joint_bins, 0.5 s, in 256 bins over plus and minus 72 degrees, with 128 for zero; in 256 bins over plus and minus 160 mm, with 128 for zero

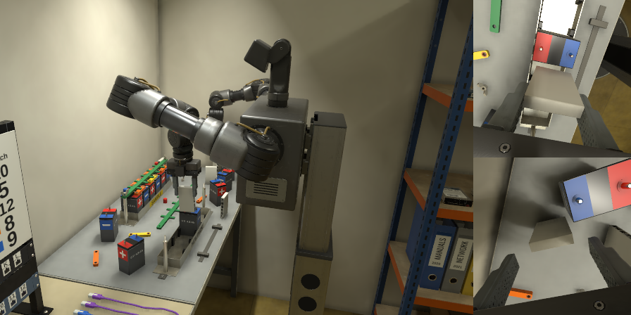R joints 115 75 -131 90 -73 6 70, 412 -616 124, 0 0 -100, -55 84 0, 84. L joints 109 0 -104 123 -65 12 -57, 346 13 191, -7 0 -100, -100 -1 7, 56. Torso joints 776. Base. Camera -57 1128 749, 19 -92 -33, -98 -21 5

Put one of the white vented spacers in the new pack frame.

123 127 128 127 133 127 128 195 114 124 118 122 129 113 123 123 128 128 128 128
